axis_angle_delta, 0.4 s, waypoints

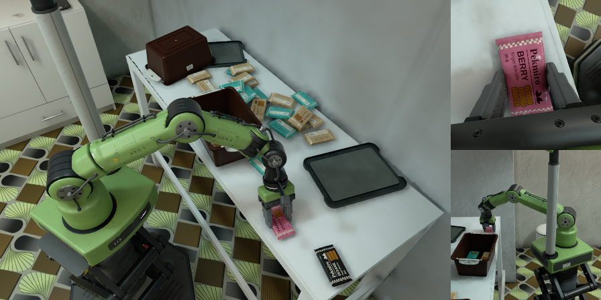R 479 301 833, 29 -21 -93, -59 -81 0, 53. Camera 633 -222 1719, -37 56 -74, 84 54 -1

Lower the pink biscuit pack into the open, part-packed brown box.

position: -0.4 -0.2 1.1; rotation: -0.27 0.33 -0.90 0.6; gripper: 5.2
